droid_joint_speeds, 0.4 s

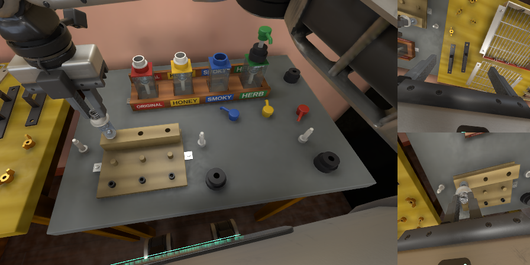R joints 102 -12 -95 73 103 -86 87, 381 143 936, 0 0 -100, -6 -100 0, 18. L joints -24 127 36 89 123 -97 20, 412 372 1106, 0 0 -100, 0 100 0, 110. Torso joints 349. Base. Head -11 56. Camera 110 -14 1210, 55 -11 -83, -20 -98 0

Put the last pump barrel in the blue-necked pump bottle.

[0.00, 0.00, 0.00, 0.00, 0.00, 0.00, 0.00, 0.68, 0.00, 0.00, 0.00, 0.00, 0.00, 0.00, 0.00, 0.00, 0.000, 0.000, 0.000, 0.000, 0.00, 0.00]
